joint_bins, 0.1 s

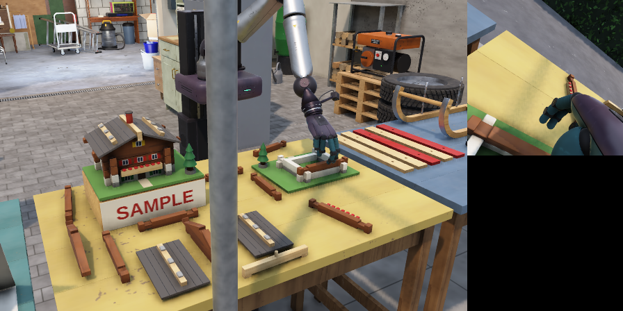R joints -41 52 -29 106 -24 -7 60, 572 139 86, 1 2 -100, 99 -10 1, 49, tips 15 15 124, 24 79 125, 6 79 125, -10 40 66, -22 39 60. Torso joints 792. Base. Camera 1541 -727 616, -81 44 -38, 48 88 0

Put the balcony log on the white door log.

132 133 127 116 137 140 136 131 128 128 128 128 128 128 128 128 128 128 128 128 128 128 128 128 128 128 128
